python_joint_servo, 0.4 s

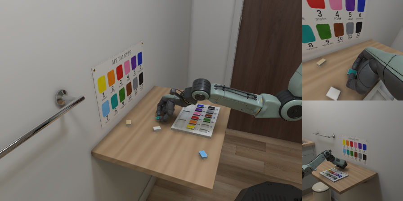R joints -5 9 96 -27 -66 82, 698 -9 811, 47 24 -85, 44 -90 0, 6, tips 22 36 129, 24 71 131, 8 52 83, -13 48 74. Torso joints 620. Base. Camera 531 823 1375, 21 -85 -48, -98 -22 -3
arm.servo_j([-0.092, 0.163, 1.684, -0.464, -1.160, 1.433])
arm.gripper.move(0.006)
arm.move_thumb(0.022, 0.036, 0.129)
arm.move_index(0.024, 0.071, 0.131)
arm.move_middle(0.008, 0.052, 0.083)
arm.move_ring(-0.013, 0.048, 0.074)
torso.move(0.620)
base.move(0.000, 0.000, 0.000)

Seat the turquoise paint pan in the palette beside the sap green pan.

arm.servo_j([-0.167, 0.105, 1.830, -0.572, -1.333, 1.568])
arm.gripper.move(0.000)
arm.move_thumb(0.023, 0.043, 0.126)
arm.move_index(0.025, 0.064, 0.128)
arm.move_middle(0.008, 0.052, 0.078)
arm.move_ring(-0.013, 0.049, 0.070)
